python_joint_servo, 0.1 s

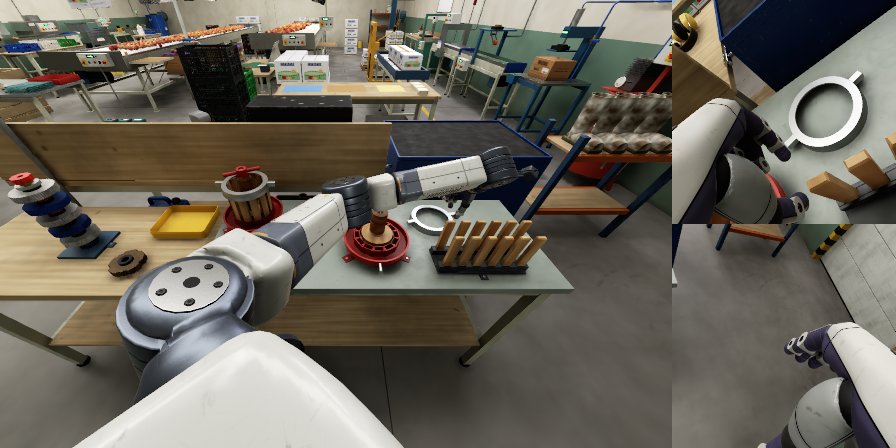R joints 112 67 -60 90 -96 106 -159, 491 -426 548, 0 0 -100, 100 0 0, 96, tips 15 -12 123, 21 106 124, 4 106 125, -13 107 122, -28 104 102. L joints 74 24 -64 64 31 -94 81, 731 253 203, 2 -2 -100, -64 -77 0, 20, tips 15 -21 124, 16 -69 125, 7 -43 74, -10 -40 66, -21 -39 59. Torso joints 730. Head 50 43. Camera 104 63 648, 48 56 -68, 76 -65 0
right.servo_j([1.961, 1.171, -1.050, 1.575, -1.673, 1.854, -2.779])
right.gripper.move(0.096)
right.move_thumb(0.015, -0.012, 0.123)
right.move_index(0.021, 0.106, 0.124)
right.move_middle(0.004, 0.106, 0.125)
right.move_ring(-0.013, 0.107, 0.122)
right.move_little(-0.028, 0.104, 0.102)
left.servo_j([1.287, 0.422, -1.116, 1.112, 0.543, -1.634, 1.407])
left.gripper.move(0.020)
left.move_thumb(0.015, -0.021, 0.124)
left.move_index(0.016, -0.069, 0.125)
left.move_middle(0.007, -0.043, 0.074)
left.move_ring(-0.010, -0.040, 0.066)
left.move_little(-0.021, -0.039, 0.059)
torso.move(0.730)
head.move(0.865, 0.742)

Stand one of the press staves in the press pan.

right.servo_j([1.963, 1.171, -1.049, 1.578, -1.672, 1.857, -2.775])
left.servo_j([1.271, 0.382, -1.131, 1.044, 0.525, -1.598, 1.394])
left.gripper.move(0.012)
left.move_thumb(0.015, -0.028, 0.123)
left.move_index(0.015, -0.063, 0.124)
left.move_ring(-0.011, -0.040, 0.066)
left.move_little(-0.020, -0.039, 0.060)
head.move(0.863, 0.742)
